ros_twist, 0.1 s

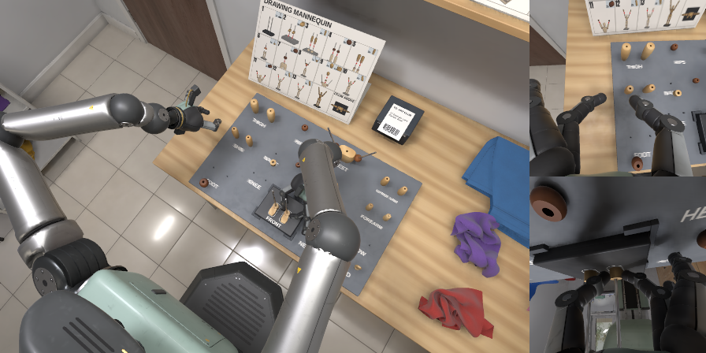R 487 -33 51, -67 11 -73, -17 -98 1, 16, tips 0 -20 144, 23 78 145, 0 13 146, -23 78 145. L 585 317 175, 60 -8 -80, -14 -99 0, 33, tips 0 26 145, 23 -102 129, 0 -24 147, -23 -102 129. Base. Camera 304 -163 1049, 22 25 -94, 55 -83 -9

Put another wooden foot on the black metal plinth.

right_twist: {linear: {x: 0.000, y: 0.005, z: 0.096}, angular: {x: -0.05, y: -0.08, z: 0.05}}
right_gripper: {position: 0.019}
right_thumb: {thumb_x: 0.000, thumb_y: 0.000, thumb_z: 0.000}
right_index: {index_x: 0.000, index_y: 0.000, index_z: 0.000}
right_middle: {middle_x: 0.000, middle_y: 0.000, middle_z: 0.000}
right_ring: {ring_x: 0.000, ring_y: 0.000, ring_z: 0.000}
left_twist: {linear: {x: -0.013, y: -0.069, z: -0.186}, angular: {x: -0.03, y: -0.27, z: -0.30}}
left_gripper: {position: 0.033}
left_thumb: {thumb_x: 0.000, thumb_y: 0.000, thumb_z: 0.000}
left_index: {index_x: 0.000, index_y: 0.000, index_z: 0.000}
left_middle: {middle_x: 0.000, middle_y: 0.000, middle_z: 0.000}
left_ring: {ring_x: 0.000, ring_y: 0.000, ring_z: 0.000}
cmd_vel: {linear: {x: 0.000, y: 0.000}, angular: {z: 0.00}}
